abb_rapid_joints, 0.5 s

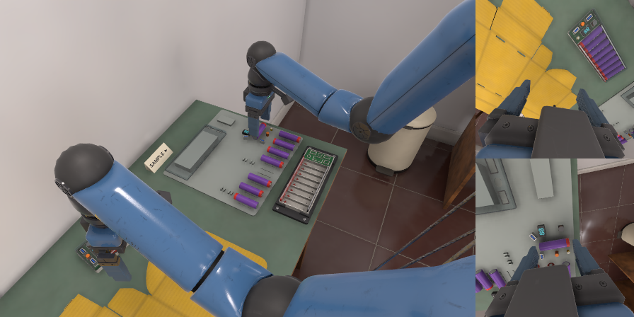R joints 26 15 84 0 -99 -19, 485 -411 42, 0 0 -100, -12 -99 0, 70. L joints -12 27 86 0 -112 32, 572 109 147, 0 0 -100, 33 -94 -1, 94. Torso joints 689. Camera 261 310 717, 26 -62 -74, -93 -35 -3
T_ROB_R: MoveAbsJ [25.9,15.2,83.9,0.2,-99.1,-19.1], vmax, fine, tool0;
T_ROB_R: g_MoveTo 69.9;
T_ROB_L: MoveAbsJ [-12.3,26.6,85.7,-0.2,-112.4,31.6], vmax, fine, tool0;
T_ROB_L: g_MoveTo 94.0;
Set_torso [688.7];

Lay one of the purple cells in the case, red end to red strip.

T_ROB_R: MoveAbsJ [25.7,15.2,83.0,0.1,-98.2,-18.9], vmax, fine, tool0;
